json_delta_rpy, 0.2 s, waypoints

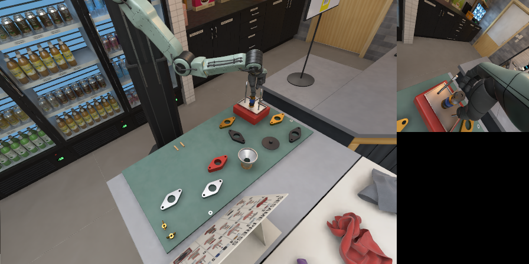R 332 538 1035, 2 2 -100, -74 67 0, 48, tips 8 21 148, 31 87 150, 8 88 150, -13 48 79. Base. Camera 1156 58 1685, -68 11 -72, 26 96 -10

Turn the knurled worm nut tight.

{"arm": {"position": {"x": -0.6, "y": -1.1, "z": 1.0}, "rotation": {"roll": 0.0, "pitch": 0.0, "yaw": 15.0}, "grip": 0.38, "thumb": {"thumb_x": 11.2, "thumb_y": 4.4, "thumb_z": 0.4}, "middle": {"middle_x": 0.0, "middle_y": -0.2, "middle_z": -0.3}, "ring": {"ring_x": 0.0, "ring_y": -0.5, "ring_z": 0.0}}, "base": {"forward": -0.3, "left": 0.0, "turn_left": 0.0}}
